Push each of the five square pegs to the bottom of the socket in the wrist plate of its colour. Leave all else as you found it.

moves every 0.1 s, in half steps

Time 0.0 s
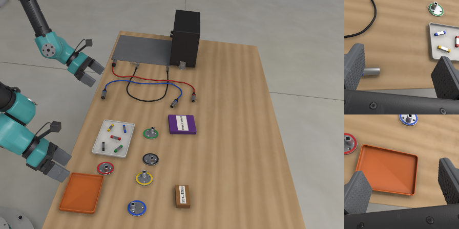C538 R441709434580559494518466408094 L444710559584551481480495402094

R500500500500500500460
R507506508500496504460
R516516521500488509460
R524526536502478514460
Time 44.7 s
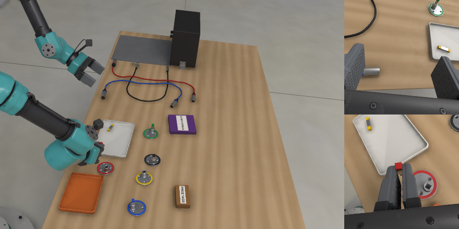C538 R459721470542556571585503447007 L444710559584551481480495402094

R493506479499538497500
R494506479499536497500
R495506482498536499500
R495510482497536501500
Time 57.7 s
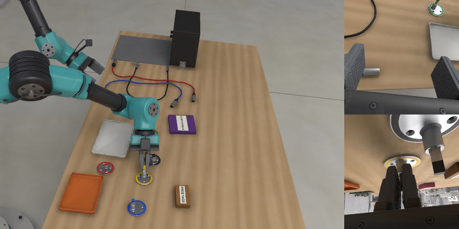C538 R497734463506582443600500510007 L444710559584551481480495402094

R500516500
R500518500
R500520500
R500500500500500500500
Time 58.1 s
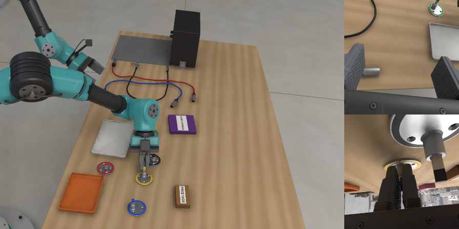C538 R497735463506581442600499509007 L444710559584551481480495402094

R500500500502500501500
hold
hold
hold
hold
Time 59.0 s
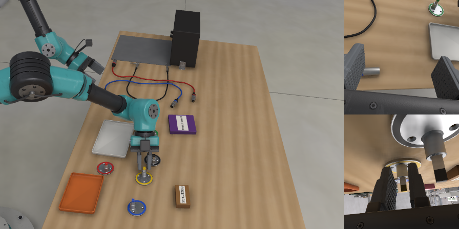C538 R497735463506582443599500510020 L444710558584551481480495402094

R500498500502500501525
R500478500
R497452501504502500500
R484430501511502501500
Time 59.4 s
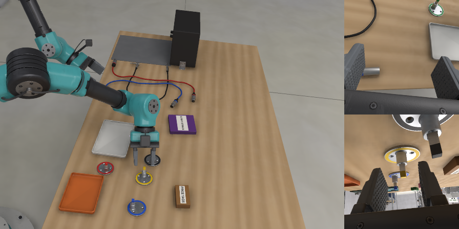C538 R497728464505583445600500509045 L444710559584551481480495402094

R467422499515502501500
R445424498519500503500
R428434498522500504500
R432454498521500503500
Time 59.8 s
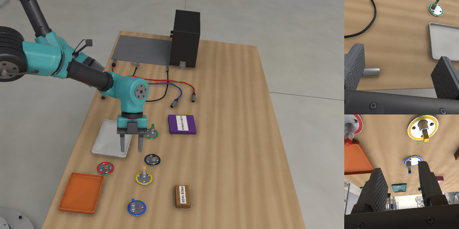C538 R484713463504591458600500510045 L444710559584551481480495402094

R447474499514500503500
R471490499508502502500
R489498499
hold
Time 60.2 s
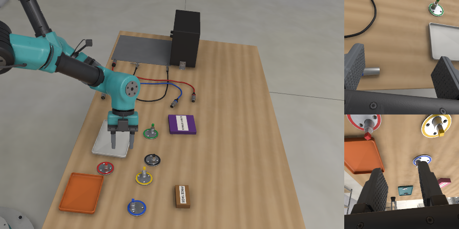C538 R479711463503593463600500509045 L444710559584551481480495402094

hold
hold
hold
hold
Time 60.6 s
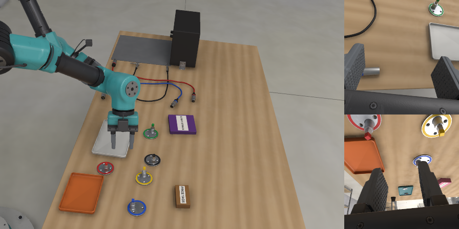C538 R479711463503593463600500509045 L444710558584551481480495402094

hold
hold
hold
hold
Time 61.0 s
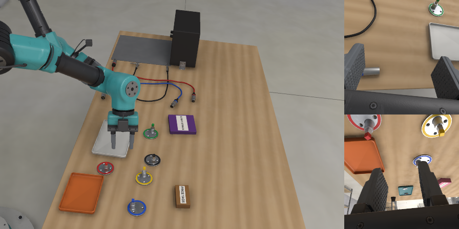C538 R479711463503593463600500509045 L444710558584551481480495402094

done
